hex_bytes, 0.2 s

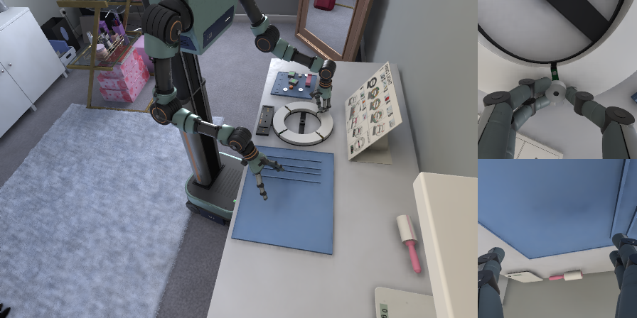R 54 984 685, 49 83 -25, 46 0 89, 126, tips 0 -75 146, 12 74 147, -12 74 147. L 349 1077 1208, 0 100 0, -37 0 93, 15, tips 0 17 145, 12 -15 146, -12 -15 146. Base. Camera 1121, -6 77 64, 100 8 0

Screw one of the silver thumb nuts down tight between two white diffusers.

8008008008008008000008008008008008008008008008007F88018008047FDA6AFF6800800800800800800800800800800800800
